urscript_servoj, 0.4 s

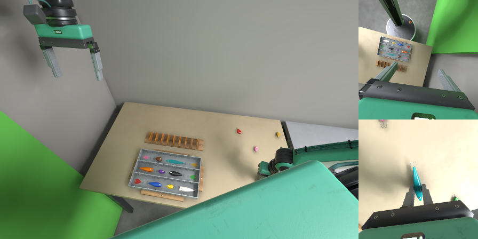R joints 4 86 -66 114 48 -40 -92, 250 -496 870, -1 -1 -100, -65 -76 1, 20. L joints 132 15 -131 83 140 -89 22, 583 115 1380, -24 14 -96, 41 91 3, 110. Torso joints 863. Base. Head -19 50. Camera 127 -27 1648, 60 -21 -77, -32 -95 0
servoj([0.0735, 1.4923, -1.1440, 1.9816, 0.8446, -0.6975, -1.6119]) # right
rq_move(208) # right
servoj([2.2978, 0.2590, -2.2882, 1.4491, 2.4423, -1.5535, 0.3760]) # left
rq_move(0) # left
set_torso([0.863])
set_base([0.000, 0.000, 0.0000])
set_head([-0.3303, 0.8800])

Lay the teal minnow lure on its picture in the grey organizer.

servoj([0.0736, 1.4963, -1.1439, 1.9834, 0.8490, -0.6957, -1.6144]) # right
rq_move(212) # right
set_base([0.000, 0.000, -0.0001])
